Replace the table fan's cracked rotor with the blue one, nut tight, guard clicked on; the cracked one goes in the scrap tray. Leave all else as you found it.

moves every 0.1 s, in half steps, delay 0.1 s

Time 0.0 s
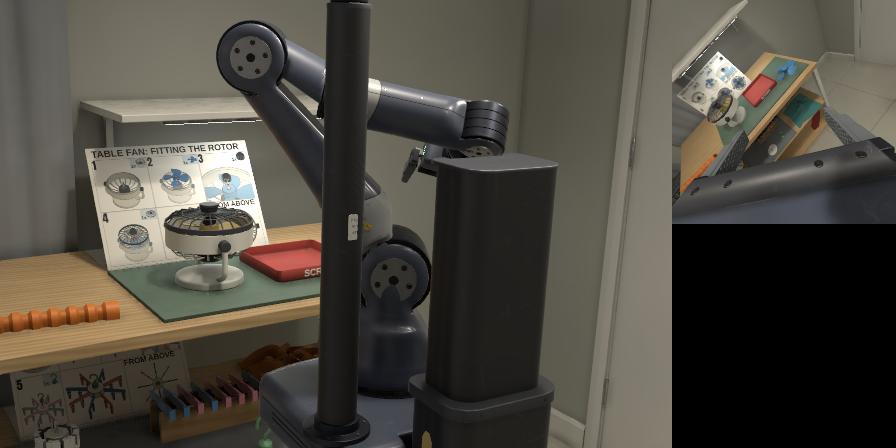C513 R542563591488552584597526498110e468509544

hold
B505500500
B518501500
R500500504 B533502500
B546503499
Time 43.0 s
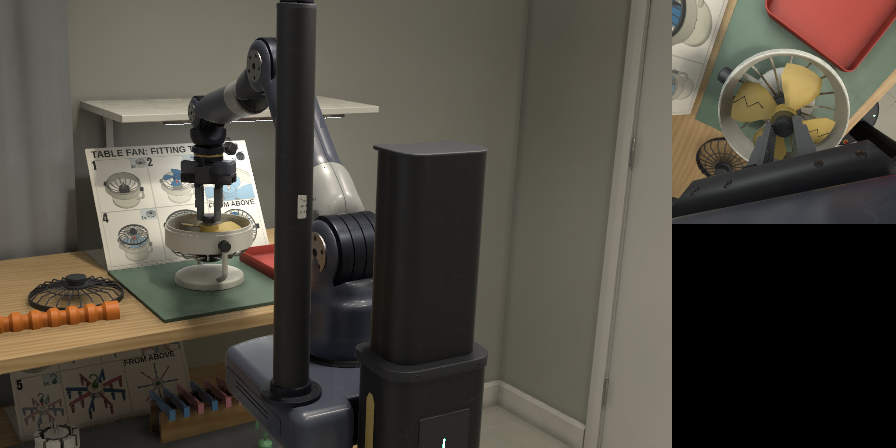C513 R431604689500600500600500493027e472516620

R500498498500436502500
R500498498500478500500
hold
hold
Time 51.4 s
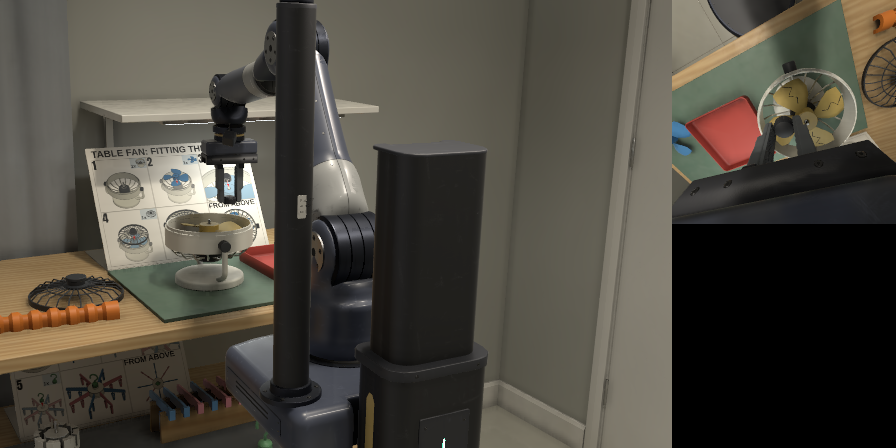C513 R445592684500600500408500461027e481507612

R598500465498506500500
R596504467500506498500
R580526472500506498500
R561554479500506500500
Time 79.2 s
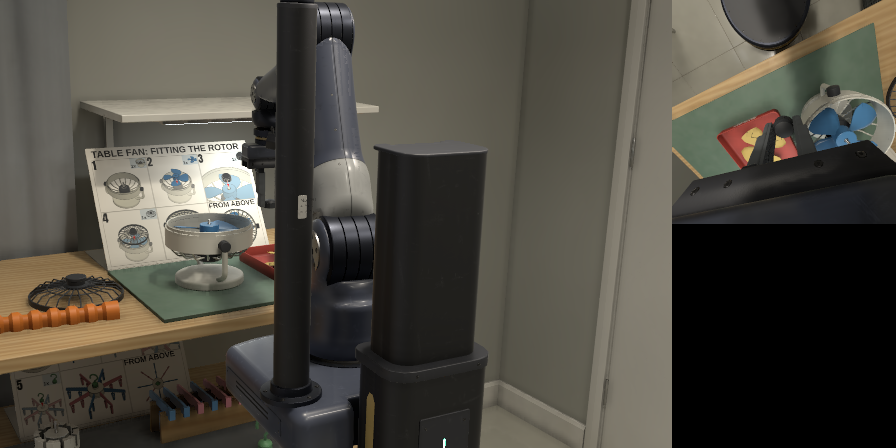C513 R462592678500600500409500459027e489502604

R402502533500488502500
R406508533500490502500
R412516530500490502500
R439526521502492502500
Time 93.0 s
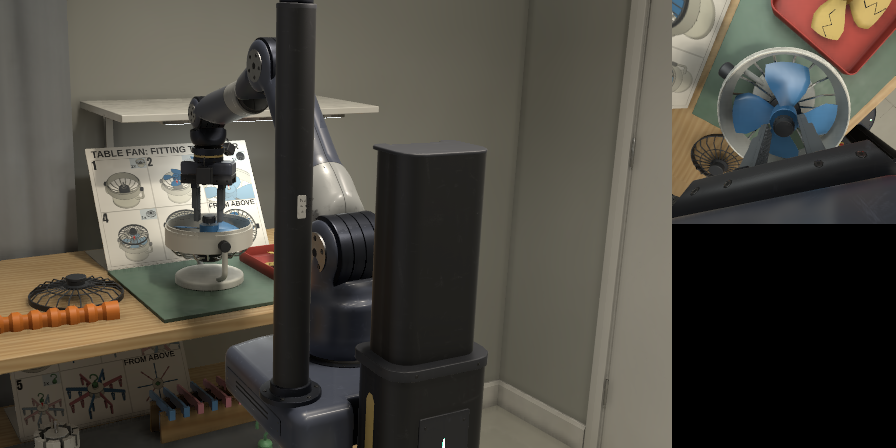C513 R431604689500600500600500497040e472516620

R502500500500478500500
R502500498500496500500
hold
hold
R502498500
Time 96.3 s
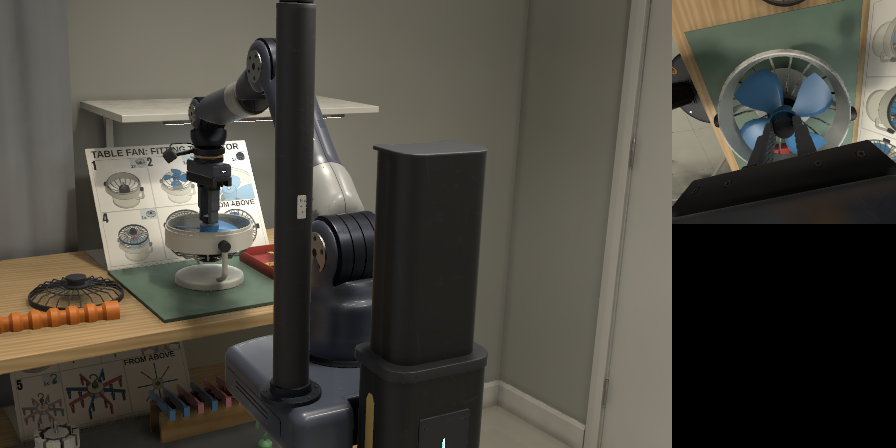C513 R431605689500600500445500584027e472516621

R504502500500608498500
R504500500500608498500
R504500500498608498500
R504498500498606498500
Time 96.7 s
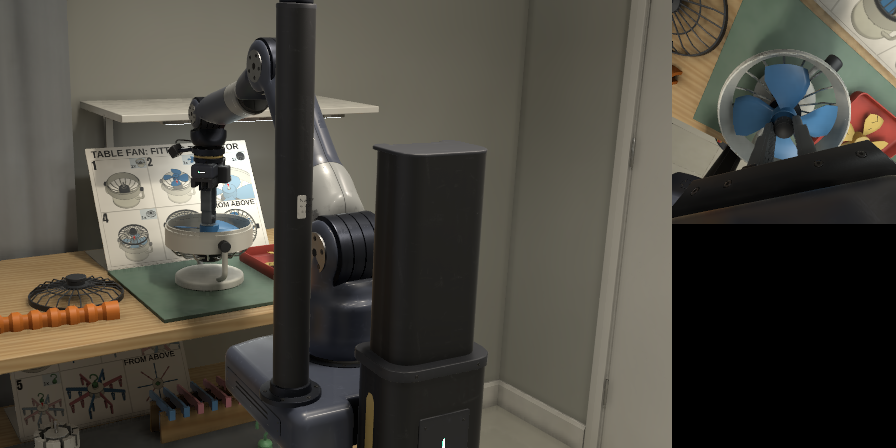C513 R430605689500600500523500597027e472516620

R504498500500600498500
R504498500500564500500
hold
hold
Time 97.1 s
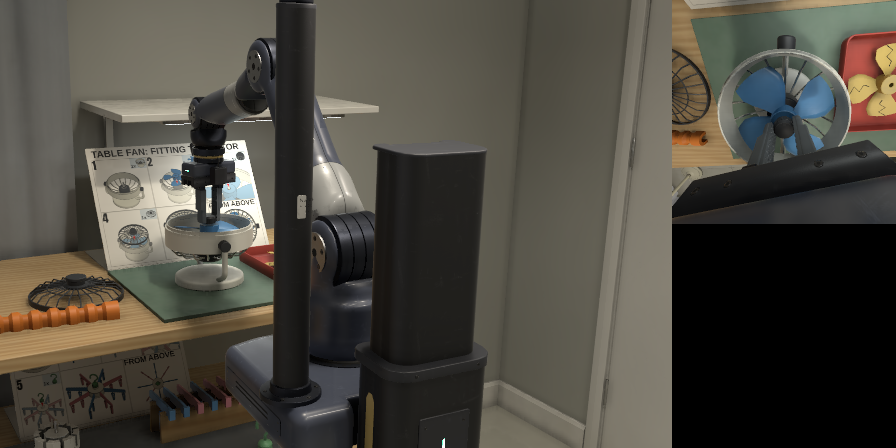C513 R431605689500600500573500569027e472516621

hold
R504498500500500500513
hold
hold
R502498498
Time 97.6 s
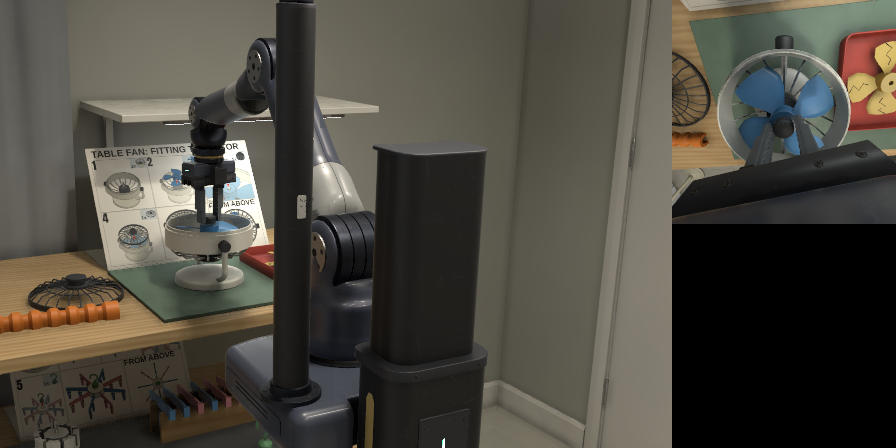C513 R431605689500600500573500568035e472516621

R500498498500474500500
R500498498500432500500
R502498498500404500500
R502498498500394500500
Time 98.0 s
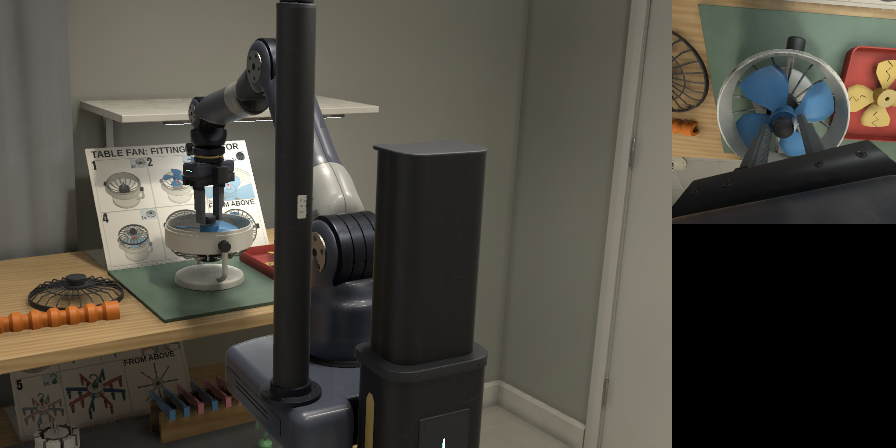C513 R431605689500600500555500584040e472516621

R502498498500394502500
R502498498500394502500
R502498498500392500500
R502498498500392500500
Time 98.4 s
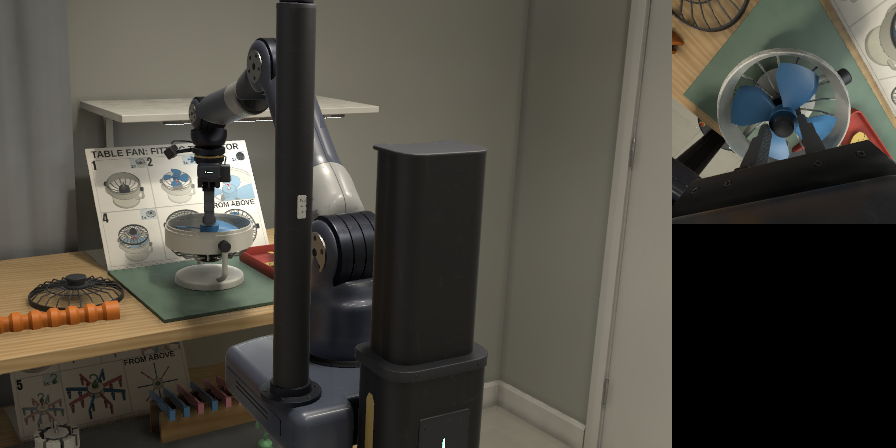C513 R431604689500600500478500598040e472516621

R502500500500392502500
R502500500500392502500
R502498498500394500500
R502498498500392500500
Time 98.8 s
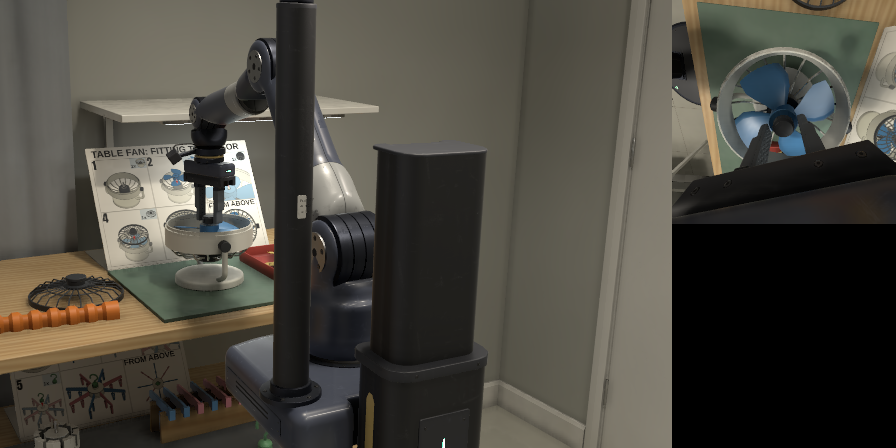C513 R431605689500600500414500551040e472516621

R502498498500392500500
R502498498500394500500
R502498498500394502500
R502498498500394502500
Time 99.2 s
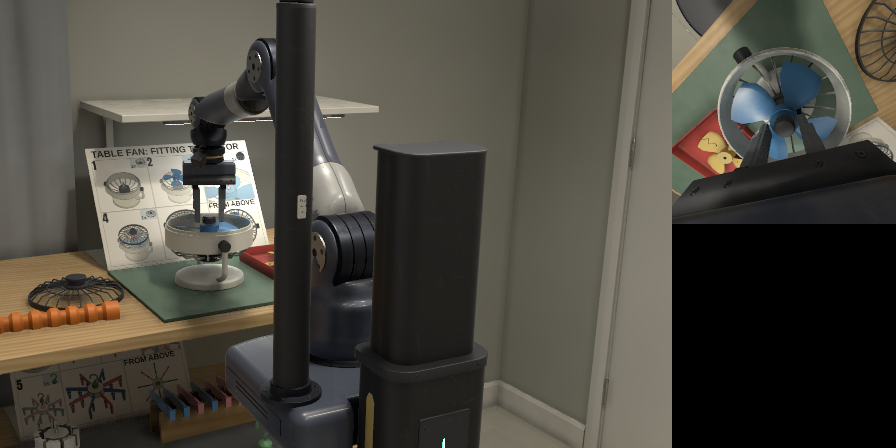C513 R431605689500600500404500473040e472516621

R502498500500394500500
R500498500500392500500
R500500498500392500500
R502498498500394502500
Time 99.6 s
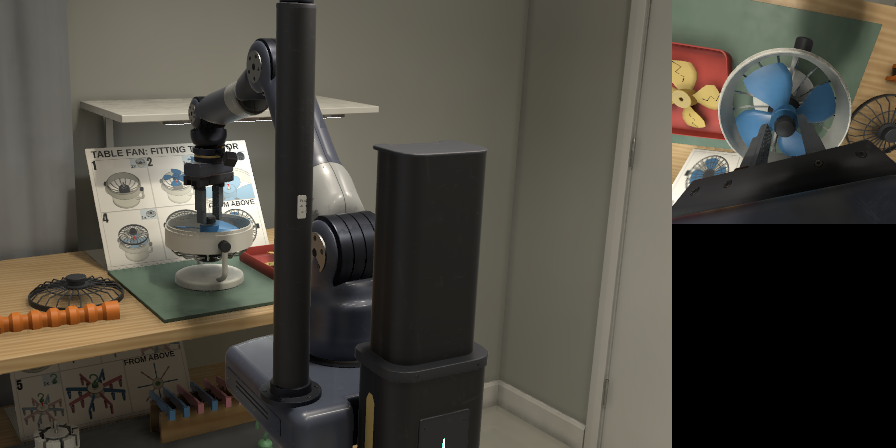C513 R431604689500600500453500412040e472517621

R502498498500392502500
R502498498502394500500
R502498498502394500500
R502498498500392502500
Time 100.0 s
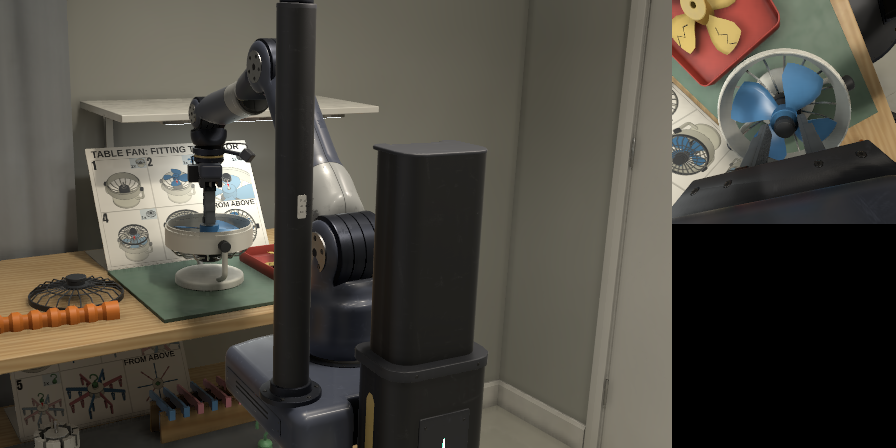C513 R431605689500600500531500405040e472516621

R502498500500392502500
R502500500500392500500
R502498498500392500500
R502498498500394500500
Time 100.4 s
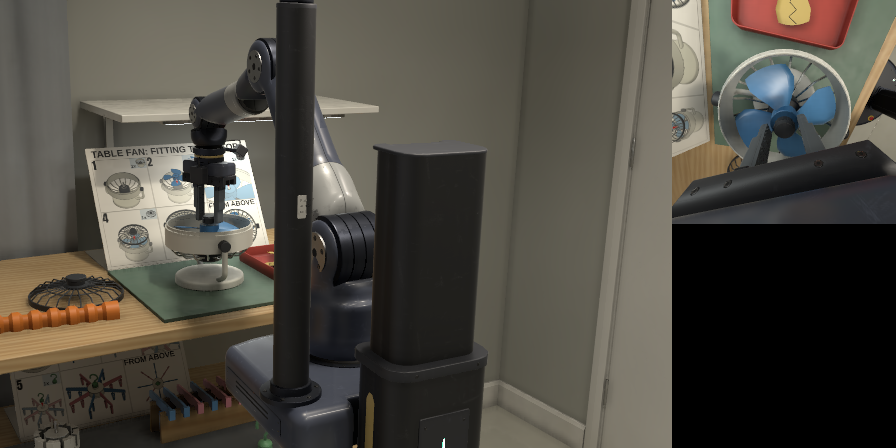C513 R431605689500600500591500458040e472516621

R502498498500418502500
R502500498500460502500
R502498498502490500500
hold
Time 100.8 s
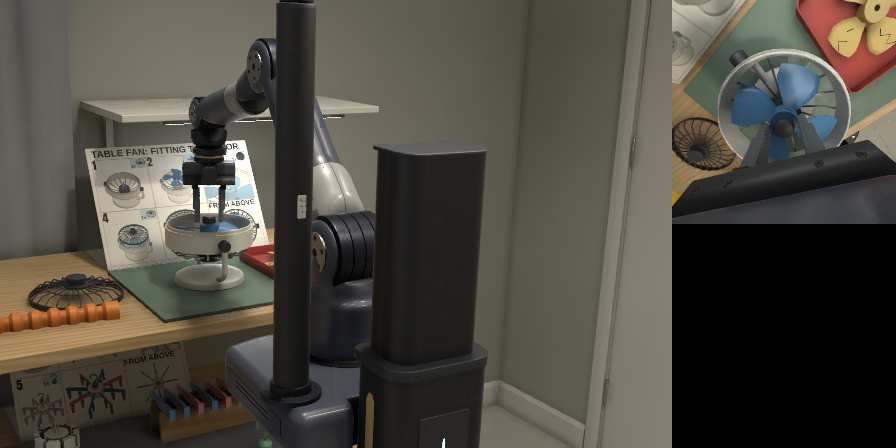C513 R431605689500600499599500514040e472516621

hold
hold
R502500500500500500460
hold
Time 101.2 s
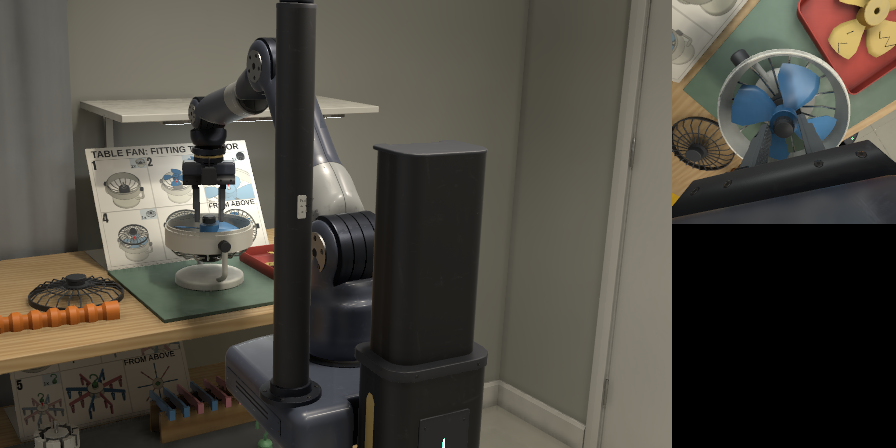C513 R431604689500600500599500514040e472516620

R502498498
hold
hold
hold
R502498498500508500500
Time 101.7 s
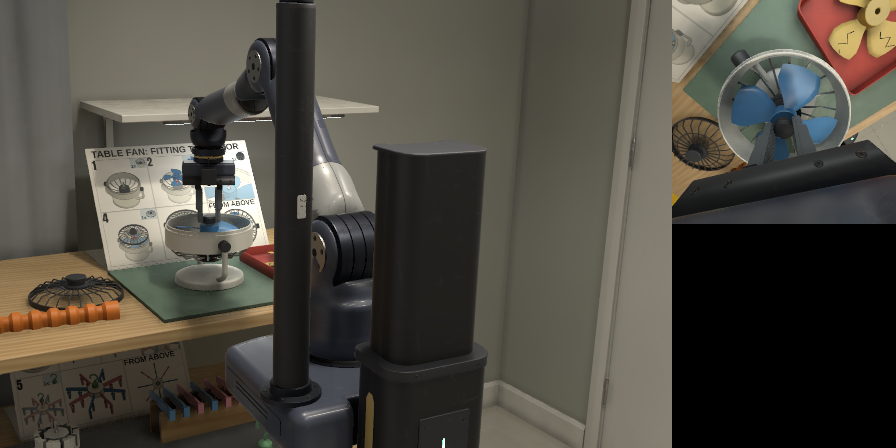C513 R431605689500600500599500514026e472516620

R502498498500546500500
R502498498500586500500
R502500498500604500500
R502500498500608500500
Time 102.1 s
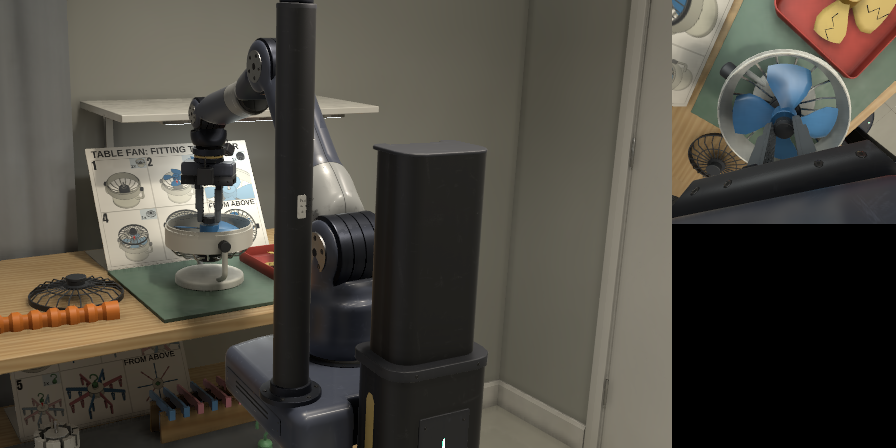C513 R431605689500600500598500481026e472516621

R502502498498608500500
R502502498498606500500
R502502498500606498500
R502502500500606498500
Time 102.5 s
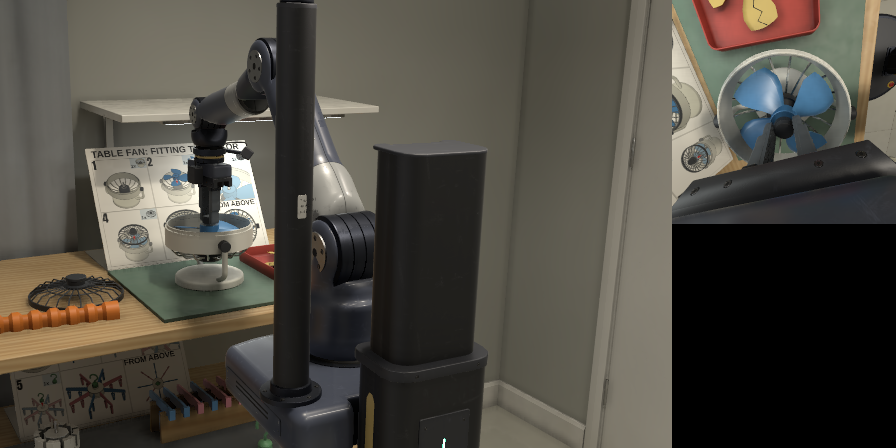C513 R431605689499600500554500416026e472516621

R500502500498608500500
R500502500498608500500
R500502500498606500500
R500502500500606500500
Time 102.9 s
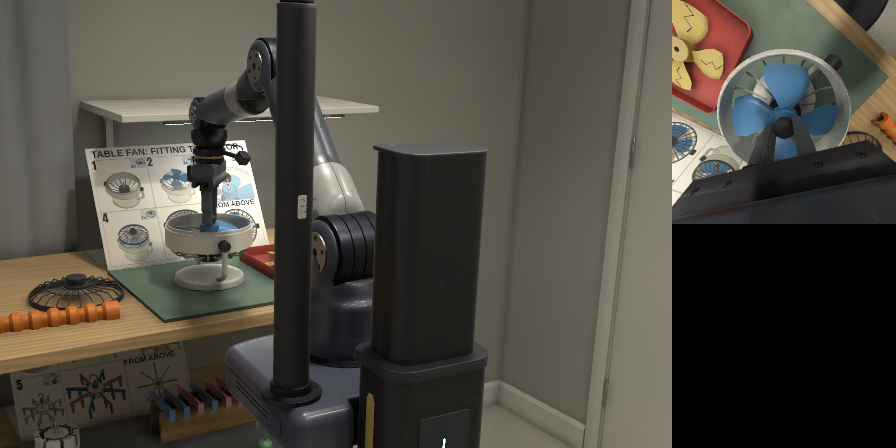C513 R431605689500600500476500403026e472516620

R502502500500606500500
R502502502498606500500
R502502502500608500500
R502502502500608500500
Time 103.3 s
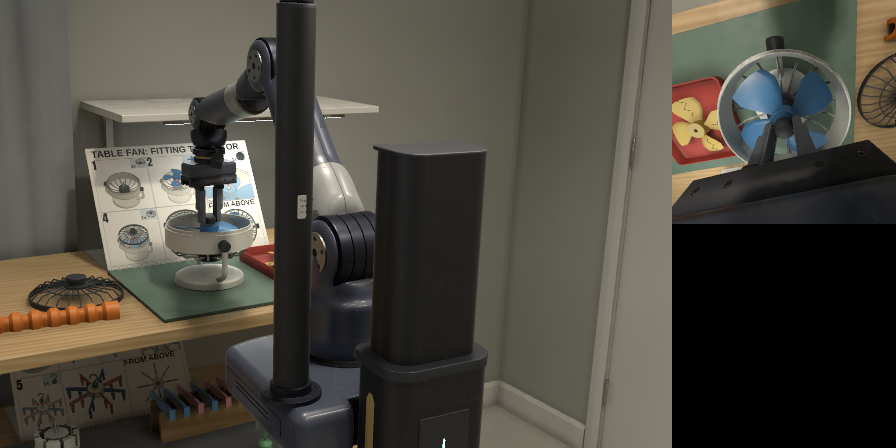C513 R431605689500600500414500449026e472516620

R502502502500608500500
R502502502500608500500
R502502502500606500500
R504502502500608498500
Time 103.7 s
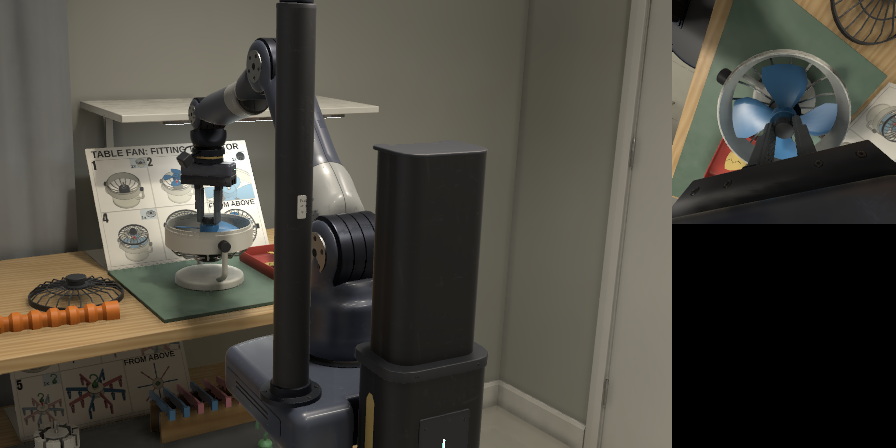C513 R431605689500600500404500528026e472516621

R504502502500608498500
R504502502500606498500
R504502502500608498500
R504500500500608498500
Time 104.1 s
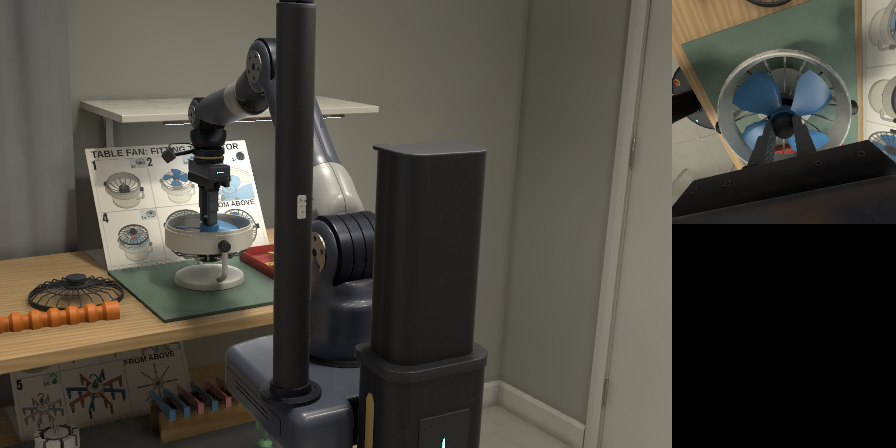C513 R430605689500600500454500589026e472516621

R504500500500608498500
R504500500500608498500
R504498500498608498500
R504498500498600500500
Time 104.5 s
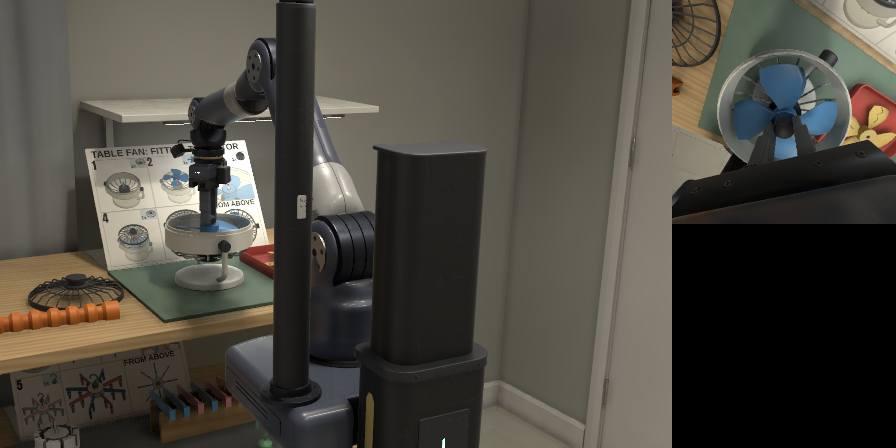C513 R430605689500600500533500594026e472516621

R504498498500562500500
hold
R504498498500504500500
hold
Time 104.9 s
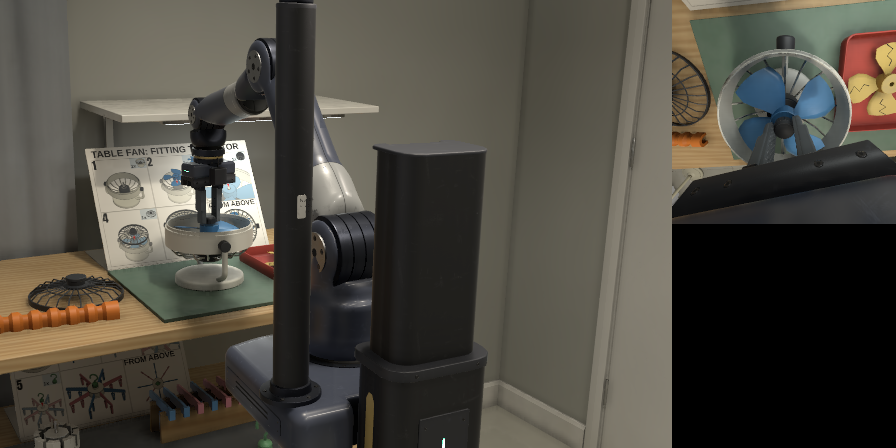C513 R430605689500600500573500569026e472516621

hold
R504498498500498500514
hold
hold
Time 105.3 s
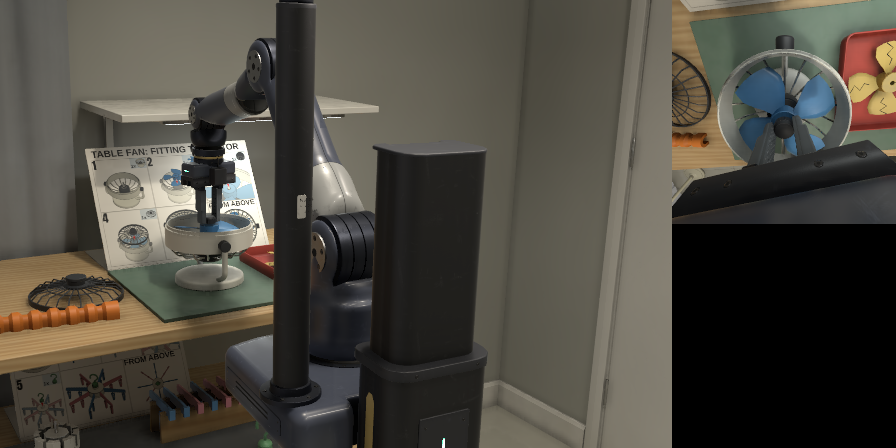C513 R431605689500600500573500568028e472516621

hold
R502498500500492500500
R502498500500456500500
R502498498500414500500
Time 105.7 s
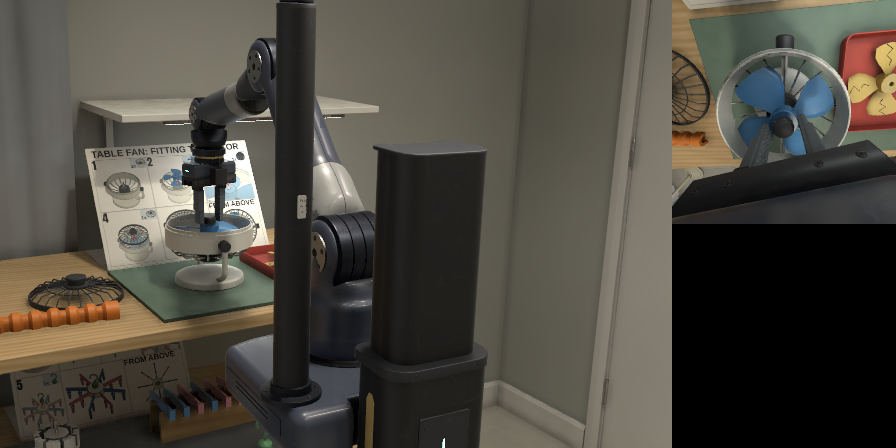C513 R431605689500600500571500570040e472516621

R502498498500396500500
R502498498500394500500
R500498498500394502500
R500498498500392502500
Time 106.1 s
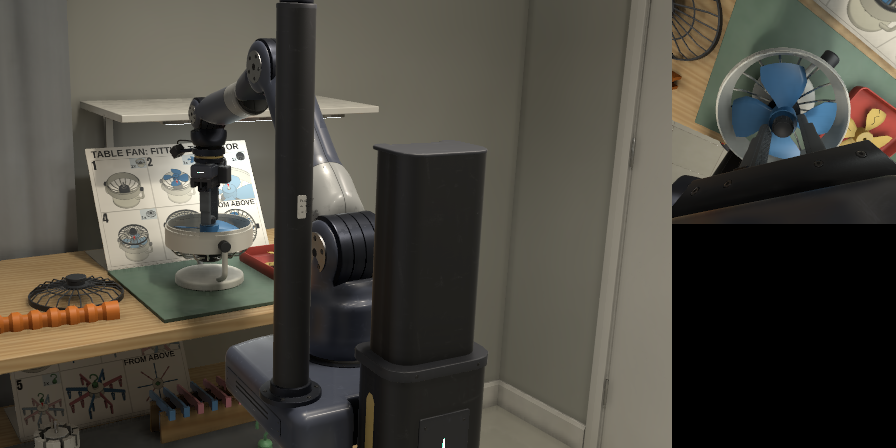C513 R431605689500600500509500600040e472517621

R502498498500392500500
R502498498500394500500
R502498498500392502500
R502498500500394502500
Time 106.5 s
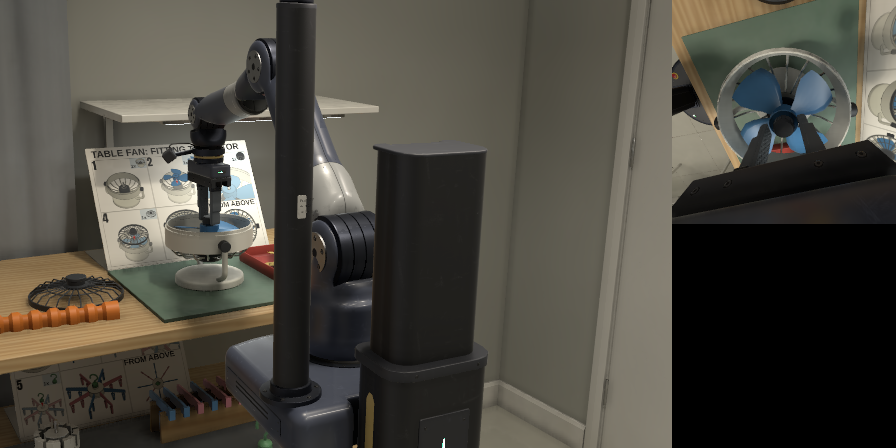C513 R431605689500600500433500575040e472516621

R502498500500392500500
R502500498500392500500
R502498498500392500500
R502498498500392502500
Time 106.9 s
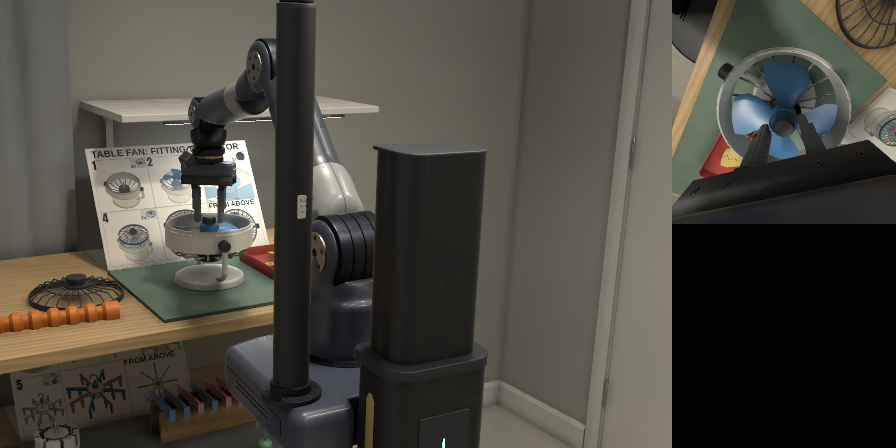C513 R431605689500600500400500503040e472517621

R502498498500394502500
R502498498500394500500
R502498500500394500500
R502500500500392500500
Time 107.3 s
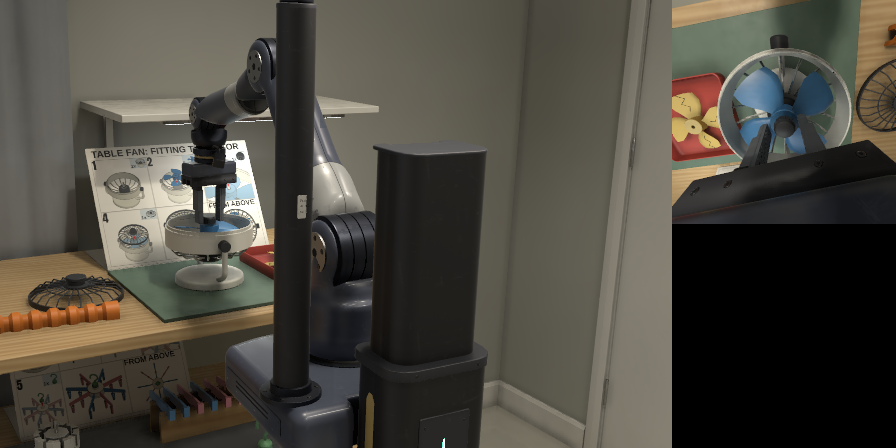C513 R431605689500600500429500430040e472516621

R502500498500394502500
R502498498500394502500
R502496498502394500500
R502498498502392500500
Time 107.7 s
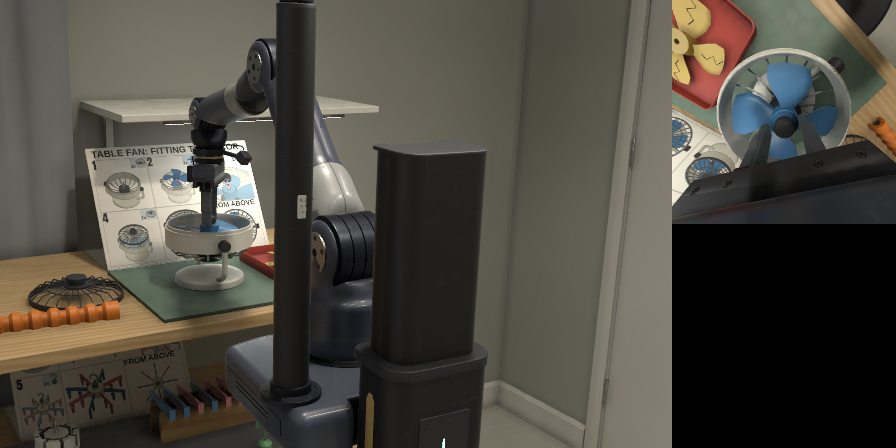C513 R431605689500600499502499400040e472517621

R502498498500392500500
R502500500500392500500
R502498500500394502500
R500498498500392502500
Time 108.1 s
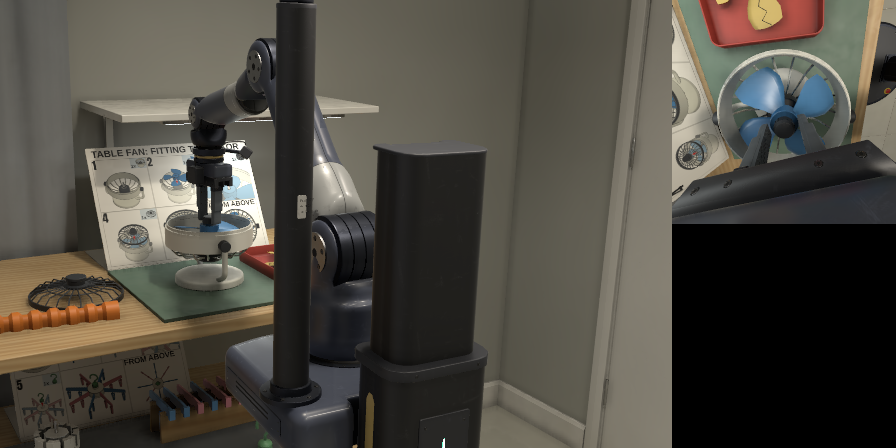C513 R431605689500600500574500432040e472516621

R502498498500394500500
R502498498500402500500
R502498498500438500500
R502498498500478500500
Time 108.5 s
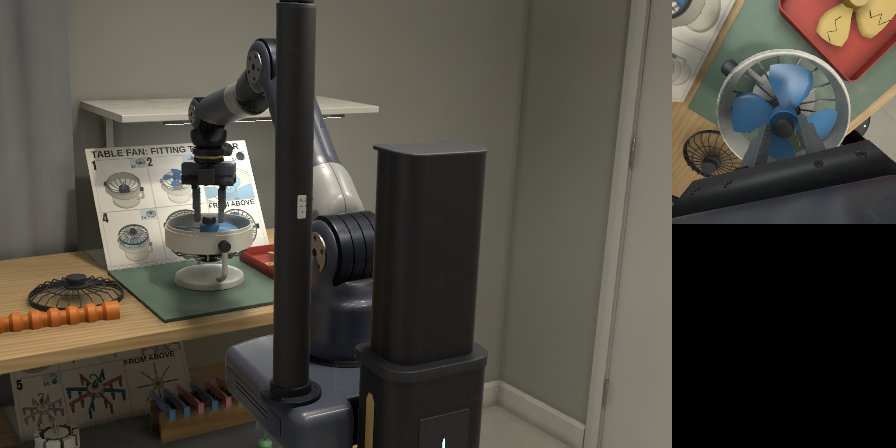C513 R431605689500600500600500505040e472517621

hold
hold
R502500500500500502460
hold
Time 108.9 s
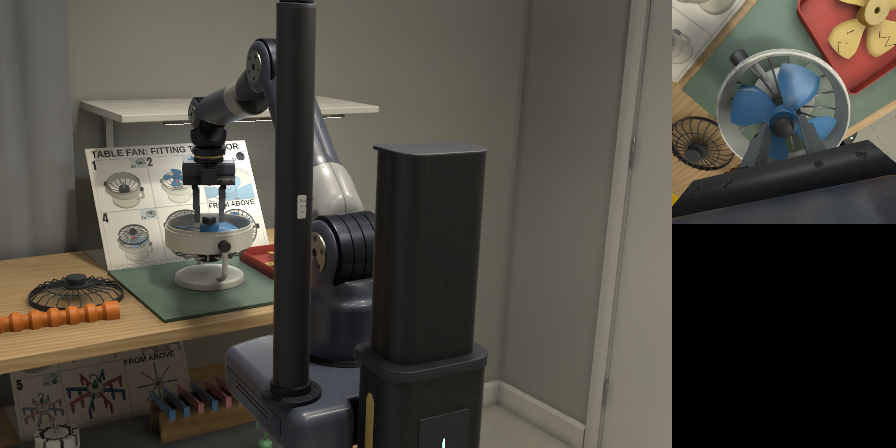C513 R431605689500600500599500514040e472517621

R502498498
hold
hold
hold
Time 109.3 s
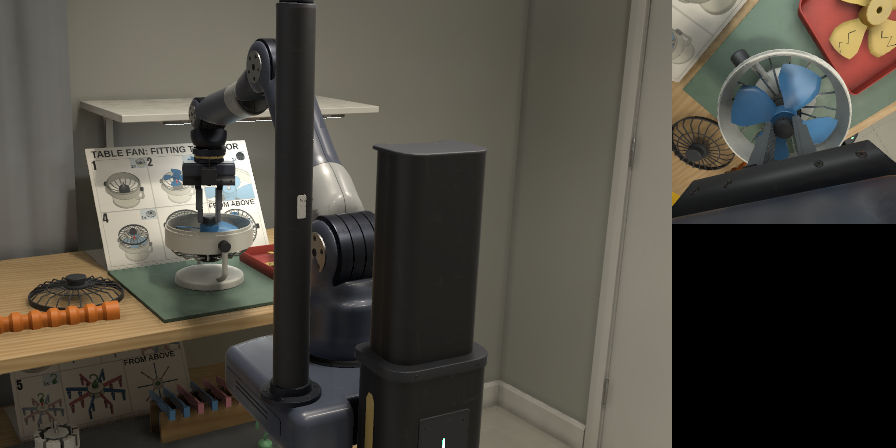C513 R431605689500600500599500515026e472517621

R502498498500508500500
R502498498500546500500
R502500498500586500500
R502500498500604498500
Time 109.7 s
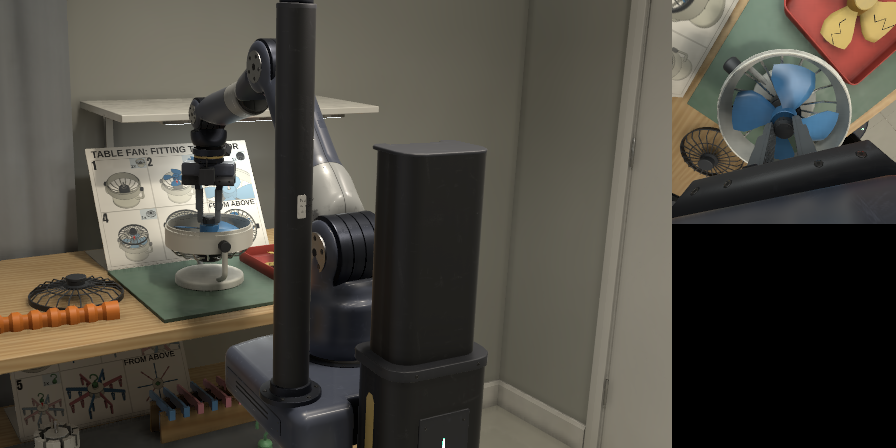C513 R431605689500600500600500491026e472517621

R502500498500606498500
R502502498500608498500
R502502498500606498500
R502502498500606498500
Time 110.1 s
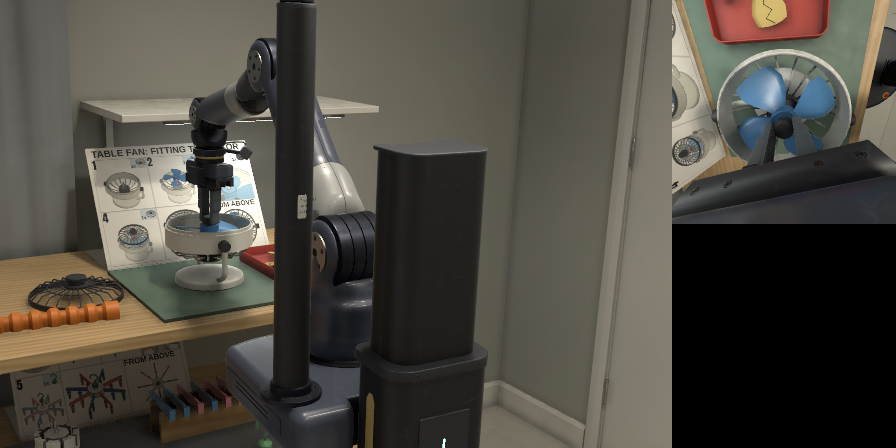C513 R431605689500600500562500422026e472516621

R500502498500608500500
R500502500500608500500
R500502500498606500500
R500502500500608500500
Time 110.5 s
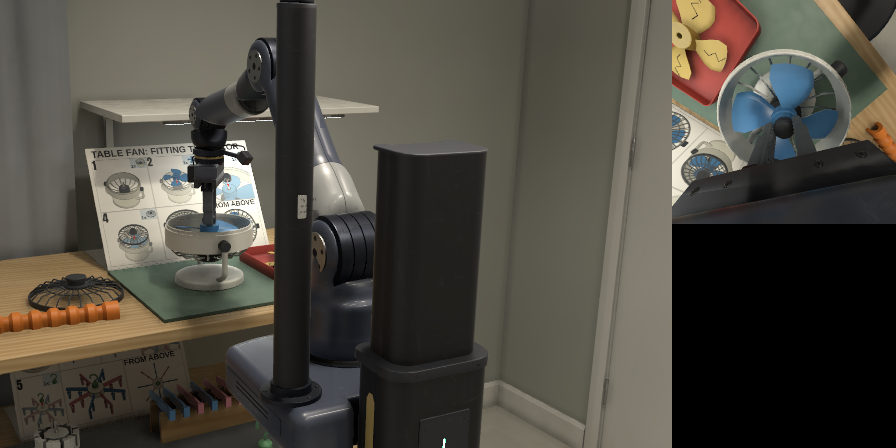C513 R431605689500600500487500401026e472516620

R500502500500608500500
R500502500498608500500
R500502502500606500500
R502502502500608500500
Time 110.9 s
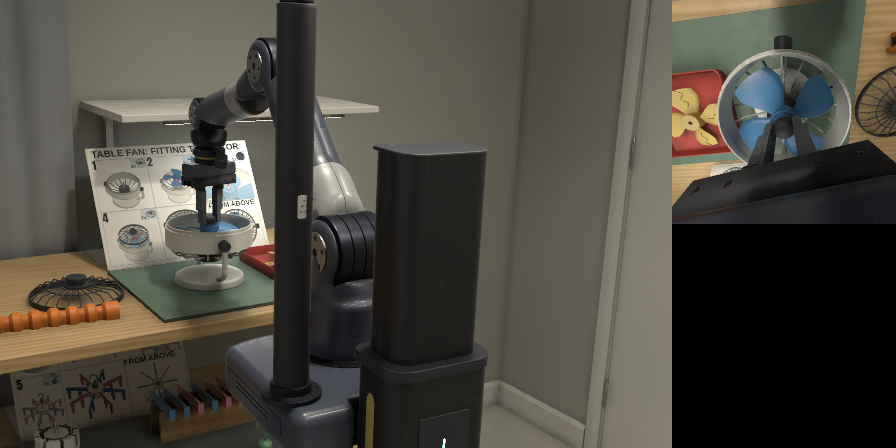C513 R431605689500600500419500441026e472516620

R502502502500608500500
R502502502500606500500
R502502502500606500500
R502502502500608500500
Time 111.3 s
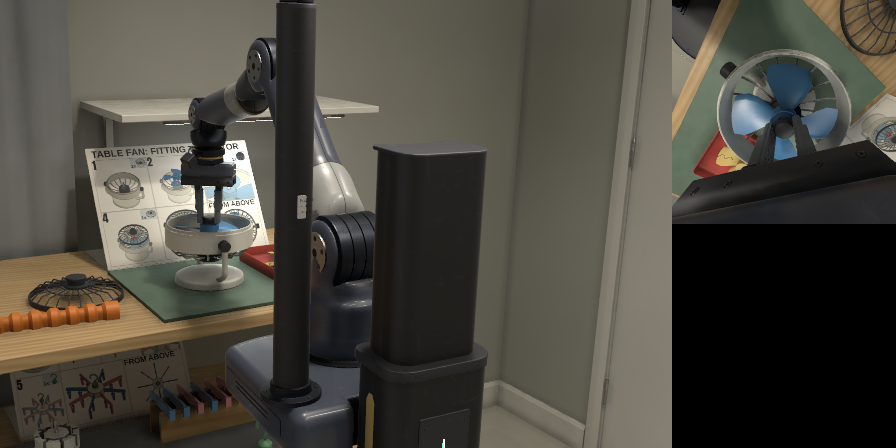C513 R431605689500600500402500518026e472516620

R504502502500608498500
R504502502500606498500
R504502502500606500500
R504502502498608500500
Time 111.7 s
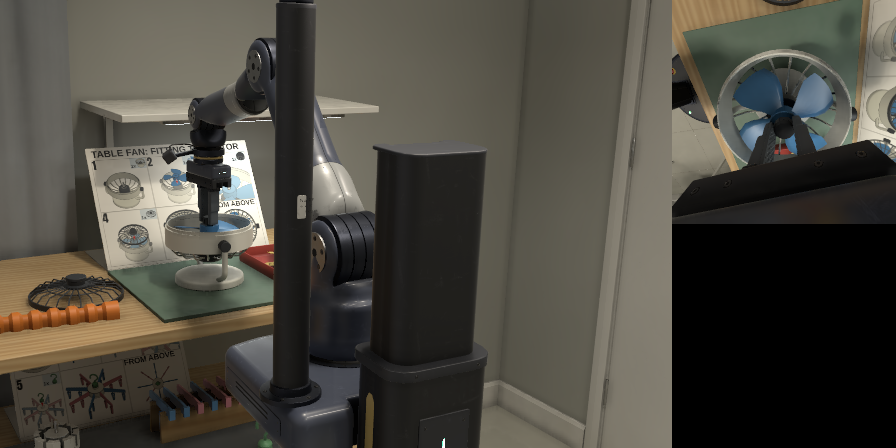C513 R430605689500600500445500584026e472516620

R504500500498608498500
R506500500500608498500
R506500500500608498500
R506498500498608500500
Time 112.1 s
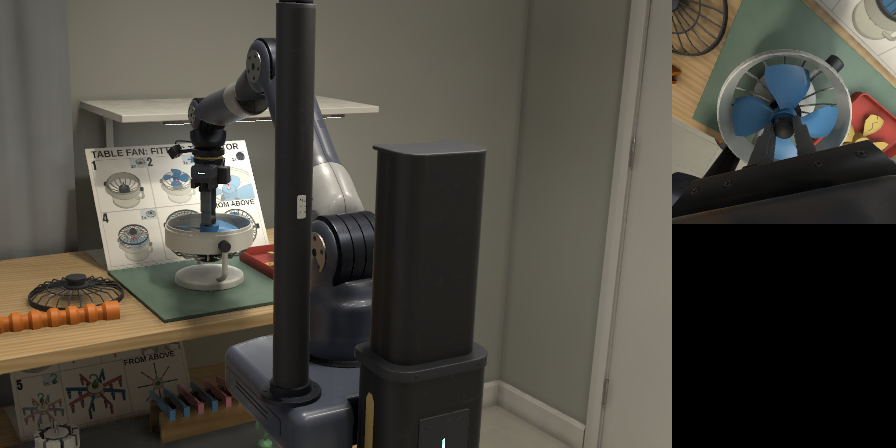C513 R430605689500600500523500597026e472516621

R506498500500600500500
R504498498500562498500
R504498498498522498500
R504498498498504500500
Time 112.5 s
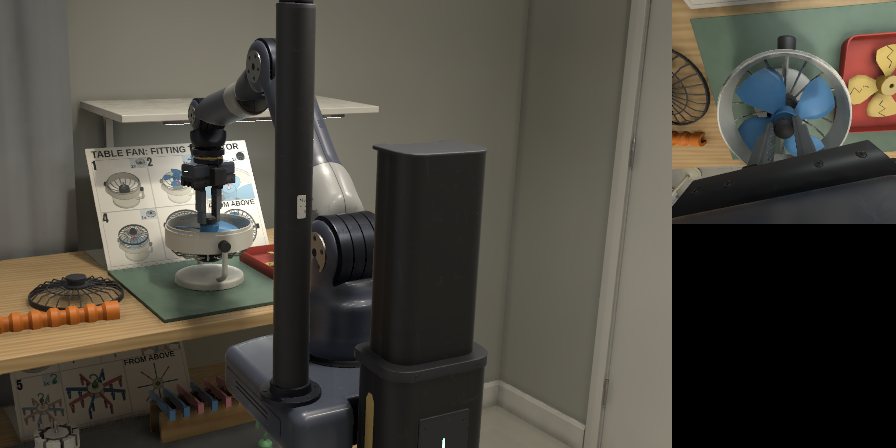C513 R430605689500600500572500569026e472516621

hold
R504498498500498500514
hold
hold
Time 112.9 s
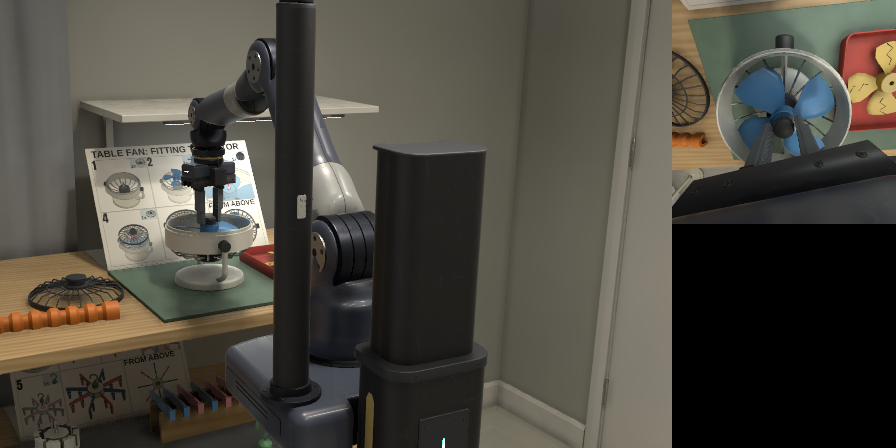C513 R431605689500600500573500569036e472516621

hold
R502498500500494500500
R502498498500456500500
R502498498500414500500
